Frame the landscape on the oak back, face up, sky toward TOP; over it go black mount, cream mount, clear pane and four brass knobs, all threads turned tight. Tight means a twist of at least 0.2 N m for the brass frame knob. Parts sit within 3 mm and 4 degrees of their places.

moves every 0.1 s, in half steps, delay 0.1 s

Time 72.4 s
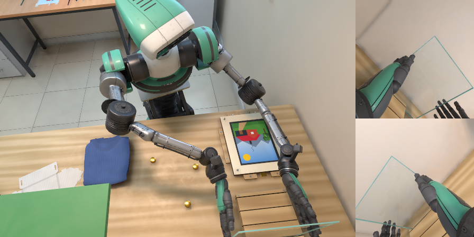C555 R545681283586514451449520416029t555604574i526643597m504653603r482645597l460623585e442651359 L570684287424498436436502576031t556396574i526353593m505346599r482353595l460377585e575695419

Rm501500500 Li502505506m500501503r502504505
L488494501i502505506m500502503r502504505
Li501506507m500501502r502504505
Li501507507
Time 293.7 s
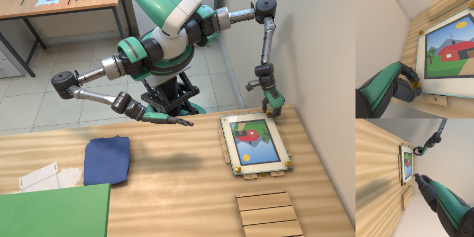C555 R480682353533564431591499542030t555604574i527644597m505653602r482645597l460623585e372664414 L596719406501600501452499588016t518469624i524439625m505437625r491460559l479460554e599649509

L505502503500578502500
L504502501501578504500r500499499l500499499e506540501
L504504501501582504500e509562485
L504504501501586504500e506566476
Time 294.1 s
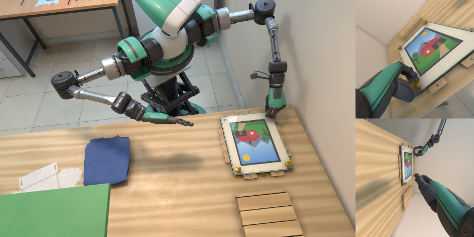C555 R480682353533564431591499542030t555604574i527644597m505653602r482645597l460623585e372664414 L596719406501600500510500600016t517469624i524439625m505437625r490459557l479459552e600655513

L505504503503594503500t497480493r500498499l500499499
L504506501503604503500
L502504500501588504500
L502504500501546504500
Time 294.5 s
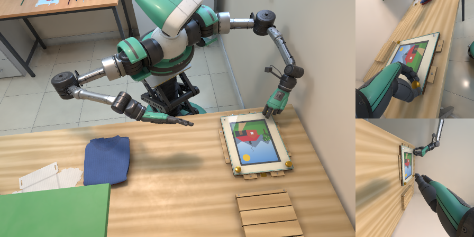C555 R480682353533564431591499542030t555604574i527644597m505653602r482645597l460623585e372664414 L597719406502600500570499571016t517469624i524439625m505437625r490457556l478458551e600665503

Lt496480493
hold
L502504500502500501500
hold
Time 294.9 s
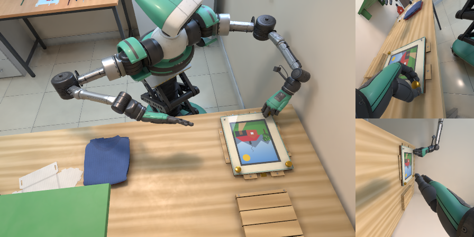C555 R480682353533564431591499542030t555604574i527644597m505653602r482645597l460623585e372664414 L597719406501600499583500555016t516469624i524439624m505437625r490457556l478458551e600666498

hold
L501504498502498501500t498490497i499504499m500506498
L501504498502488501500t500499500i500501500m500501500
L502504500502450501500t500501500i500499500m500499500
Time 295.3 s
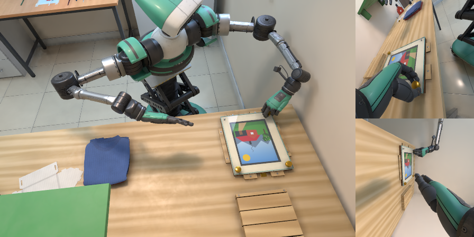C555 R480682353533564431591499542030t555604574i527644597m505653602r482645597l460623585e372664414 L597719406501600499583500556016t516469624i524439625m505437625r490457556l478458551e600666498

L502502500502410500500t500501500i500498500m500498500e506482575
L500498502500398500500t500501500i500498500m500498500
L498496500498402500500t500502500i500498500m500498500
L500496500498408500500t500503500i500497500m500497500
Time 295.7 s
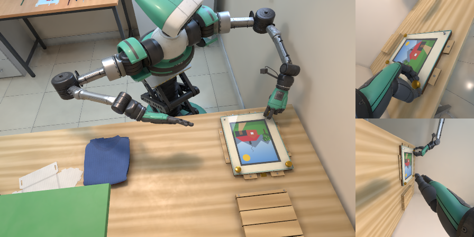C555 R480682353533564431591499542030t555604574i527644597m505653602r482645597l460623585e372664414 L597719406501600501538499593022t516471624i524435625m505434626r490457556l478458551e601663509

L500498498500412500500e498478517
L498500499500412500500r500502502l500501502
L498500499500408500500t499501500r500501504
L500498498500400498500t499501500i499499500m501499500r500503505l501502506
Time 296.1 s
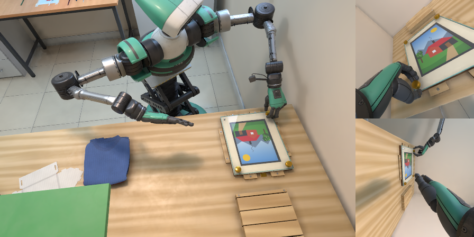C555 R480682353533564431591499542030t555604574i527644597m505653602r482645597l460623585e372665414 L596719406500600501475499597027t516474624i524433625m505432626r490458557l478459552e601659514

L501498498500392498500r500501506l500501503
L501498498500384498500l501503504
L501498498501380498500i500499500r500500504l501501503e487488396
L501498498501380498500
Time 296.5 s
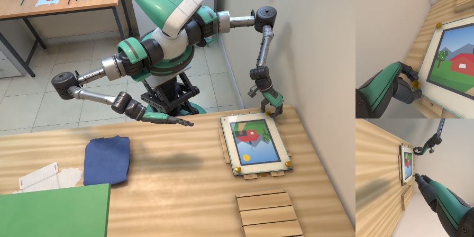C555 R480682353533564431591499542030t555604574i527644597m505653602r482645597l460623585e372664414 L596719406499600499414499551028t515475624i523432625m506431626r490460563l478461557e600658504

L500498500501380498500r500500502
L500502502503378497500l500500501e466510395
L498502500504378499500l500500501e454482398
L498500500502380500500e444456405
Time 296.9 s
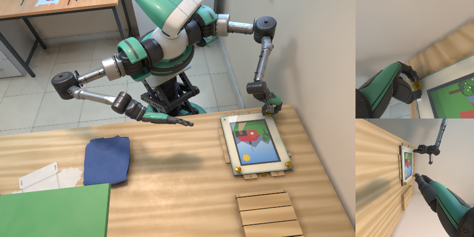C555 R480682353533564431591499542030t555604574i527644597m505653602r482645597l460623585e372664414 L597719406500600499405500467029t515475624i524431625m506431626r490460565l479461559e595658482

L500496500500380498500e442464415
L500498502500384498500e447488428
L500502500500424500500
L500498500500470502500
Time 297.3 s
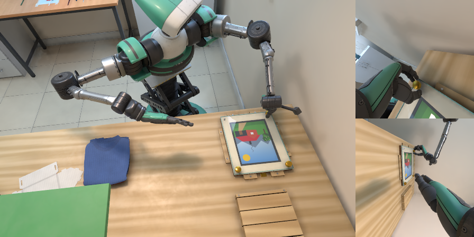C555 R480682353533564431591499542030t555604574i527644597m505653602r482645597l460623585e372664414 L597720406501600500460500408029t515475624i524431625m506431626r490460566l479461559e583652465

hold
hold
hold
L500500500
Lt500495500i500504500m500506499
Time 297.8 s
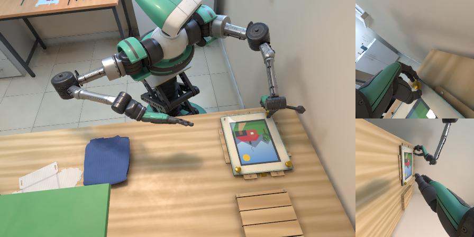C555 R480682353533564431591499542030t555604574i527644597m505653602r482645597l460623585e372664414 L597720406500600500466500406029t515475624i524431625m506431626r490460566l479461559e582653463

L500500500
L500500500500502500500i500504500m500506500
Lt500501500i500504500m500505500
L500500500500524500500i500504500m500499500
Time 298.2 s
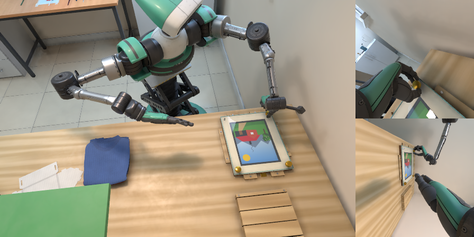C555 R480682353533564431591499542030t555604574i527644597m505653602r482645597l460623585e372664414 L597720406500600500465500406021t515472625i524435625m506436626r490460566l479461559e582653463

L500500500500568500500t500499499i500499500m500501499e515468529
L500498500500602500500t500491498i499503499m500504498l500500499
L498496500500618500500t501483496i499506498m500509497r500500497l500500498
L498498500500620502500t502477493i499510497m499513495l501500497e535466576
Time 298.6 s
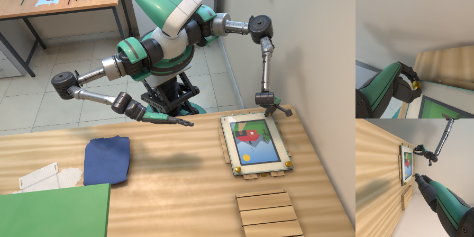C555 R480682353533564431591499543030t555604574i527644597m505653602r482645597l460623585e372664414 L597720406500600500422500437019t516471624i523437625m506436625r490460566l479461559e585648469

L498498500500622502500i499509497
L499500502500622502500i499509497r500500497l501499497
L499500502500622500500t500479492
L499500502500620500500t499479492r500500497l500500498
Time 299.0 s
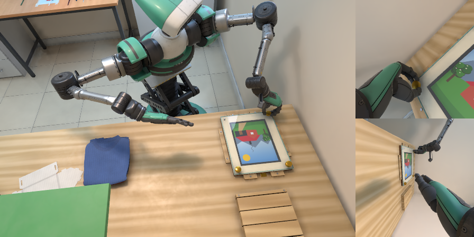C555 R480682353533564431590499543030t555604574i527644597m505653602r482645597l460623585e372664414 L596720406499600500402499521016t517469624i524438625m505437625r491460562l479461556e593643487

L499502502500620502500r500500497l500500498
L501502504500614502500
L501502504500600502500
L501502504500588502500t498480493m500512495r499499498l500499498e505518538
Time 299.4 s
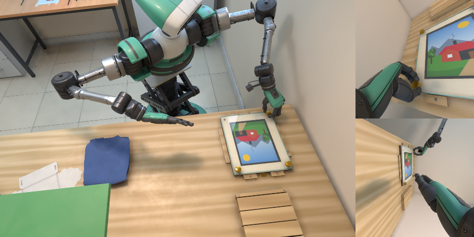C555 R480682353533564431591499543030t555604574i527644597m505653602r482645597l460623585e372664414 L596720406501600501451500587016t517468624i524438625m505437625r491460559l479460553e599649507

L500502502501582504500
L502502501501578504500e506536507
L502502501501578504500e508554498
L502504501500584502500r500498499l500499499e508564482
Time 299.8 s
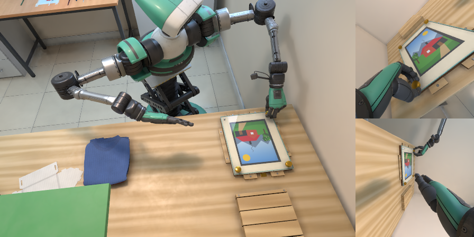C555 R480682353533564431591499542030t555604574i527644597m505653602r482645597l460623585e372664414 L596719406501600500508499600016t516469624i524439625m505437625r490459557l479459552e600653513

L502504501500590502500
L502504501503600503500
L502504501503604503500
L500504500501574504500
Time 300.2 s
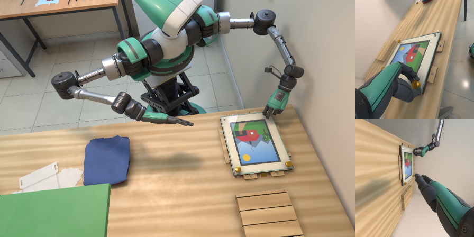C555 R480682353533564431591499542030t555604574i527644597m505653602r482645597l460623585e372664414 L597719406501600500568499573016t516469624i524439624m505437625r490457556l478458551e601663506

L500504500500532502500
hold
hold
L500504500502498500500t498483494i498506498m500510496
L500504500502490500500t499494498i499502499m500504499
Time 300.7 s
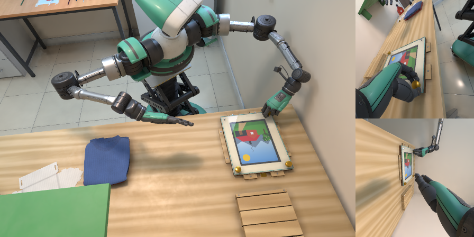C555 R480682353533564431591499542030t555604574i527644597m505653602r482645597l460623585e372664414 L597719406500600499583500555016t516469624i524439624m505437625r490457556l478458551e600666498

L500502500502450500500t500501500i500499500m500499500
L502500500502410500500t500501500
L500498500500398500500t500501500i501498500m500498500
L500496500500404500500t500502500i500498500m500499500e499474556
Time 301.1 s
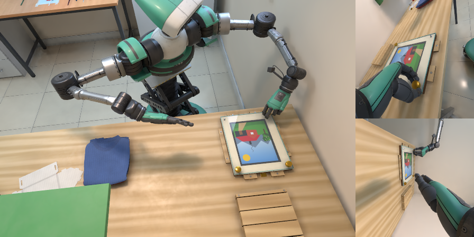C555 R480682353533564431591499542030t555604574i527644597m505653602r482645597l460623585e372664414 L597720406501600501561499579020t516471624i524437625m506435625r490457556l478458551e601665506

L500496500500410498500t501503500i500497500m500497500
L498498499498412499500
L498500499500412500500t500502500i500498500
L498498499500408500500r500502503l500501501
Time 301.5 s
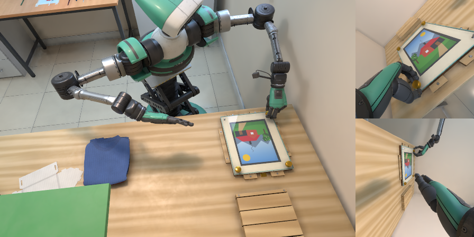C555 R480682353533564431591499542030t555604574i527644597m505653602r482645597l460623585e372664414 L597719406500600500499500600025t516473624i524434625m506432625r490457556l478458551e601660514

L500498498500402498500t499501500r500502506l500502505
L501498498499392496500i499499500m501499500r500501504l500501504
L501498498500384498500i499499501r500500503l501501506e494486415
L501498498500380498500r500500502
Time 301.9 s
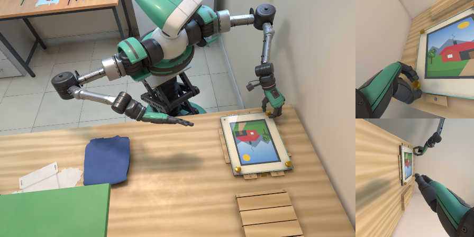C555 R480682353533564431591499542030t555604574i527644597m505653602r482645597l460623585e372664414 L596719406499600500435500576027t516474624i524432625m506432625r490459561l478460554e601659508

L500498498501380498500t499501500l501501504
L498500500503380497500r500500502l500500502e472504387
L500498500502378500500r500500502e466502393
L500500500502378500500r500500502l500500501e455482400
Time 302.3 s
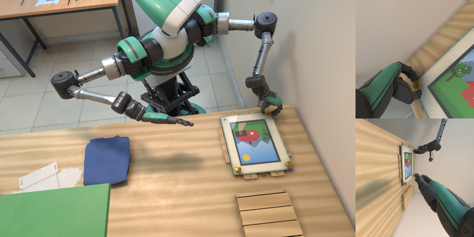C555 R480682353533564431591499542030t555604574i527644597m505653602r482645597l460623585e372664414 L597719406500600499400500500029t515475624i523432626m507431625r490459563l479461559e597658487

L498500500502380500500r500500502e444460405
L498496500501380498500e442468413
L500498502500386498500e450490430
L500500500500424500500
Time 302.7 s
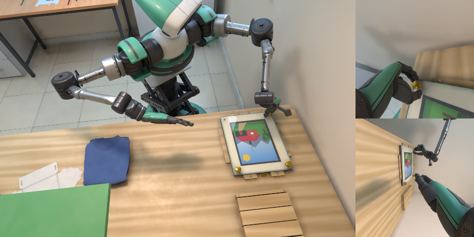C555 R480682353533564431591499542030t555604574i527644597m505653602r482645597l460623585e372664414 L597720406500600500436500423029t515475624i523432626m507431625r490459565l478461560e586652468

hold
hold
L500498500500500500500
L500500500
